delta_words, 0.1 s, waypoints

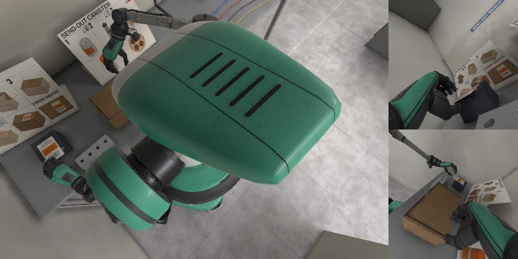R -319 783 570, 7 99 -7, -71 0 -71, 36, tips 15 21 125, 21 73 126, 4 72 125, -13 73 122, -28 75 109. L -589 897 154, -74 47 48, 40 88 -24, 28, tips 15 -25 124, 21 -69 125, 4 -68 125, -12 -69 121, -27 -71 110. Base. Camera 1846, 2 94 33, 100 -2 0

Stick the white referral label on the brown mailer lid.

R near 1 tipaway 0 close 1t500500500i500499500m500500500r500500500l500499500 L left 9 down 12 away 12 cw 1 close 1t500500500m500500500l500500500 B501499500
